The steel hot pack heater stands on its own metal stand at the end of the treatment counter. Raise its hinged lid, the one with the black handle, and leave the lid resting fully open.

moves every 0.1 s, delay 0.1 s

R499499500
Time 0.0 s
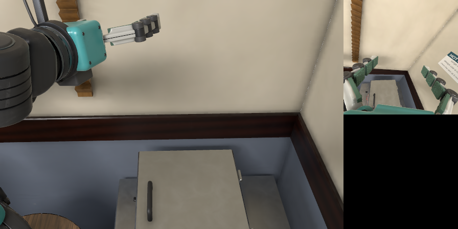C541 R479564376536523591592476469116

R499507503498499502500
R499518508496499505500
R499532514492498509500
R497544517488497511500
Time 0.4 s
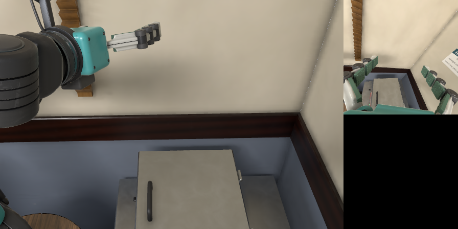C541 R479572380532531590594482473116

R496550517486497512500
R495552515485497512500
R494552513484497510500
R494553511484498508460
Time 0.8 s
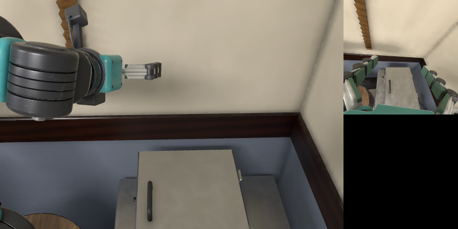C541 R477595387520554582598493480116

R494553509483498507460
R494553507482498506460
R495553505482498504500
R496553504481498502460
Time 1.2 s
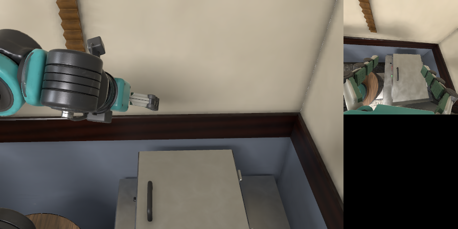C541 R475620390512575565599497484106

R497554503481498501460
R499553501482497499460
R501553501482497497465
R503553501482497495500
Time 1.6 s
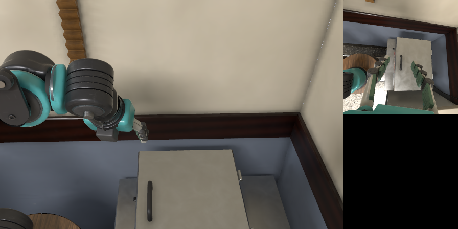C541 R475644391511590543599492490049

R505552501484497493500
R506552502485497492500
R507552504487497492500
R508552505489497491500
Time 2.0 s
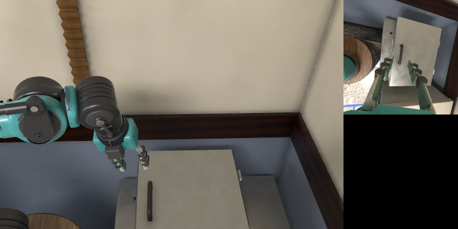C541 R478669392520595522598480498044

R506545504491497492500
R504535503494498494500
R503521503497499497500
R501507501499499499500
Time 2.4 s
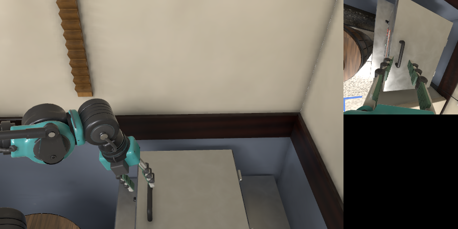C541 R480685394529595513596471503044

R499500500
R499499500500500500500
hold
R502507501
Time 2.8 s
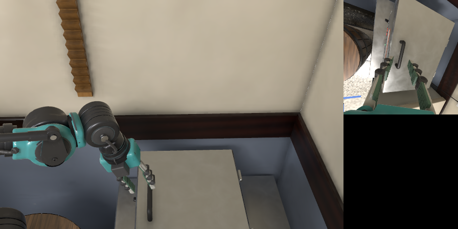C541 R480685394529595513595470504044

R506519502
R508527503
R508528503
R507523503
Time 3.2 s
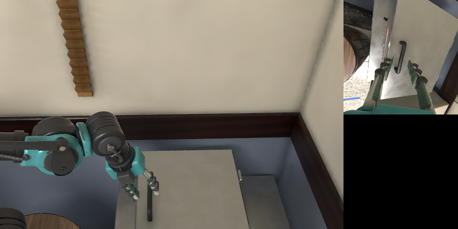C541 R484696395529595513595470504044

R505516502
R502509501
hold
hold
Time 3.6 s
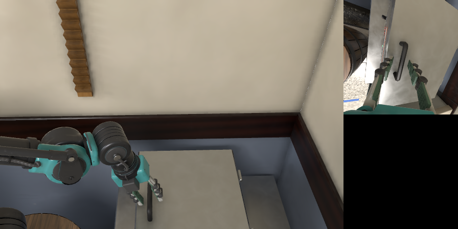C541 R485701395529595513595470504044

R500498500499500500460
R500499500500500500460
R500499501500500500460
hold
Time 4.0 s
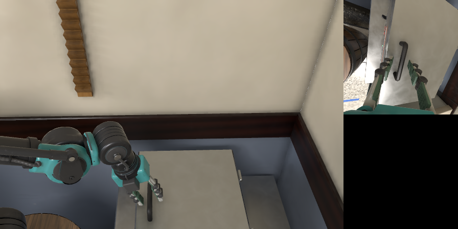C541 R485701395529595513595470504044

R499499500
R499499500500500500460
hold
hold
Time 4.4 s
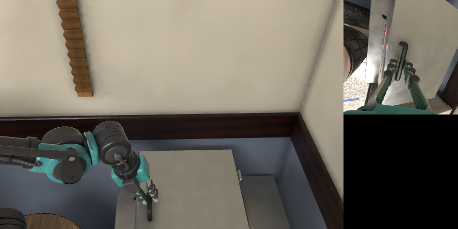C541 R486701395529595513595470504013

hold
hold
hold
hold
R499493500
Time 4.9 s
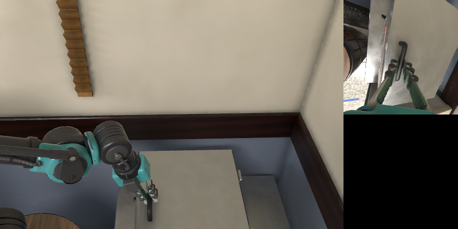C541 R486701395529595513595470504012

R501486500
R503476500
R507468500
R511461501500500500500
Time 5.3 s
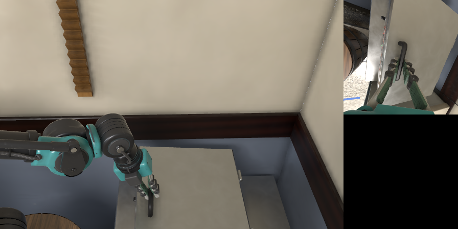C541 R487692396528595513596472504013

R516456501500500500500
R521455501500500500500
R525456501500500501500
R529458501500499501500
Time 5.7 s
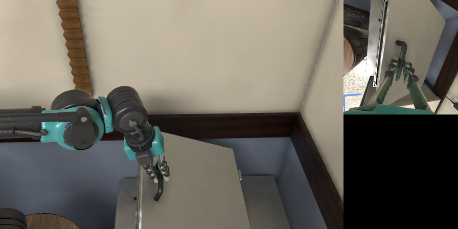C541 R496673396524596512597475504013

R532461501500500501500
R536464502500500502500
R539467502500500503500
R541471502500500503500
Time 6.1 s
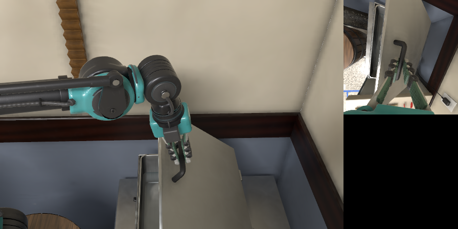C541 R511657396518598512598481504013

R543475502500500503500
R545478502500500504500
R547481502499500504500
R548485502499500505500
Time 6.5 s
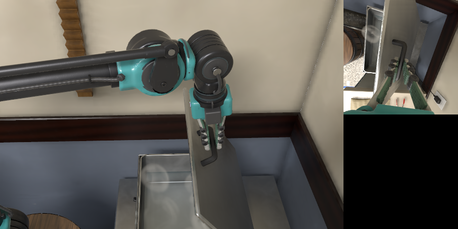C541 R529646397510599512599489504013

R548489502500500506500
R549493502500500506500
R550497503500500506500
R550501503499500507500
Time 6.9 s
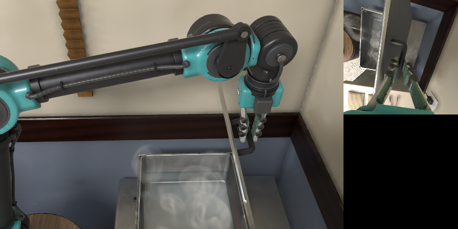C541 R550642398499599511600501504013

R549504503499500508500
R543507502500500507500
R536509502500500506500
R528509502500500505500
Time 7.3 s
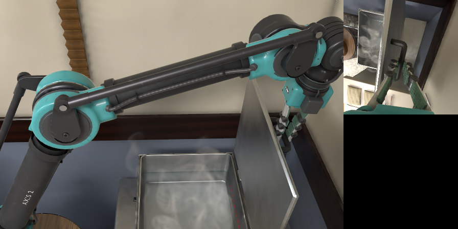C541 R569644399486599510599513504013

R521508502500500504500
R515507502500500502500
R510505501500500501500
R505504501
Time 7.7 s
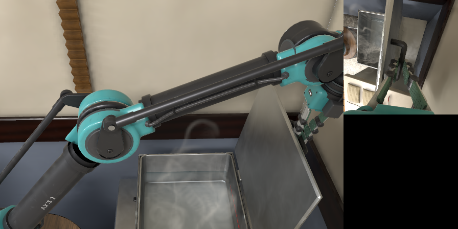C541 R576646399481598510598519504013

hold
hold
R502503501500500499512
hold
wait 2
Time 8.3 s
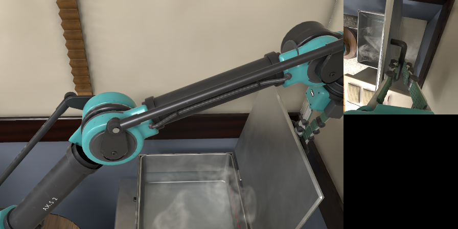C541 R577646399481598510598519504016

hold
hold
R499495500502500500500
R500489499505501500500
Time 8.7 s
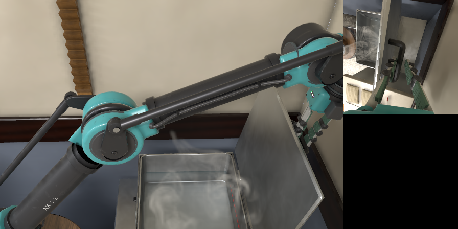C541 R577647399481598511598518504025

R503481497507501499500
R505472496509501497500
R505468497509501493500
R505470497506501487500
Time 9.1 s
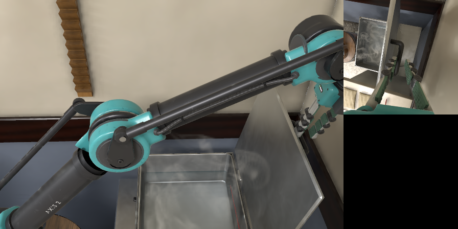C541 R580636398487596523599513505025

R502474498503501483500
R496477499500500482500
R489479499497500481540
R483478498496501481540
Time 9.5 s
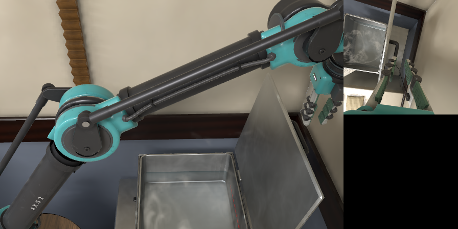C541 R579626397512597523599487504025

R473476497495501484540
R462474497495501488540
R453475498495502492540
R450479497496502494540
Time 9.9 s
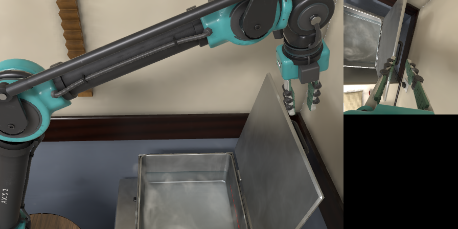C541 R564616396530594516595469504041

R454484497497501496540
R462489498498500499540
R475493499499500500540
R488496500500500500540
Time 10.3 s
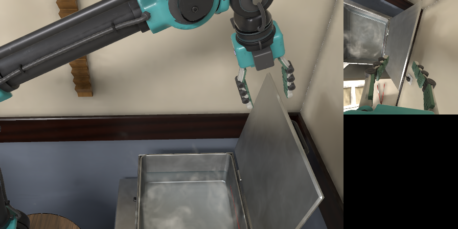C541 R548611395534593513594465504080

R497498500500500501536
hold
hold
R499499500
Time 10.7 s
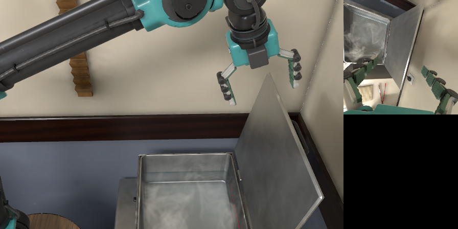C541 R547611395533593513594466504116

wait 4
R498498500
hold
hold
R499498500
hold
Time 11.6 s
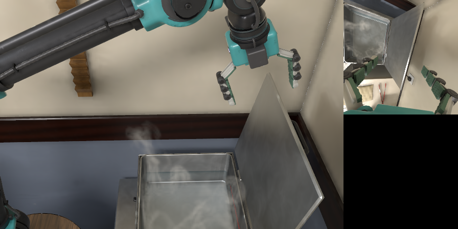C541 R547611395533594513594466504116

hold
R499499500
hold
hold
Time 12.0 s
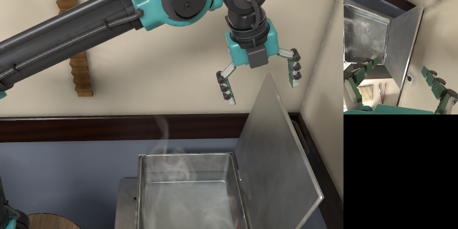C541 R547611395533594513594466504116

hold
hold
hold
hold
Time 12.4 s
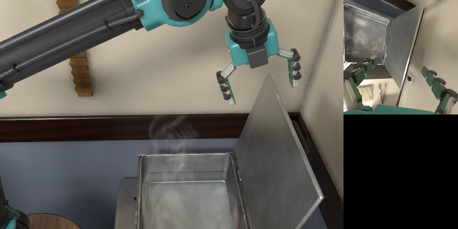C541 R547611395533594513594466504116

done
